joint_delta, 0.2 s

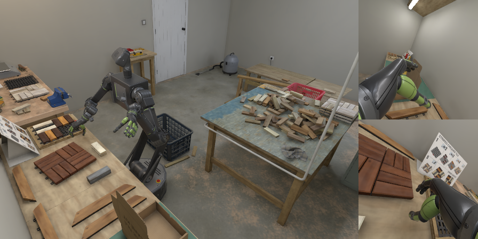R joints 35 28 -59 123 -2 -102 75, 445 -109 87, 18 -3 -98, 95 -27 18, 60, tips 15 9 124, 24 84 125, 6 85 125, -10 40 66, -21 40 59. L joints 9 42 33 143 0 -91 89, 392 501 413, 92 20 -35, 8 -94 -34, 96, tips 15 12 123, 21 -106 124, 4 -106 125, -13 -107 122, -28 -104 102. Torso joints 462. Base. Camera 846 1437 1126, -58 -61 -54, -73 68 1

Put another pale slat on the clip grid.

R519427467491543472455501t500500500i500500500m500500500r500500500l500500500 L499499501500500501500500t500500500i500500500m500500500l500500500 B500500500
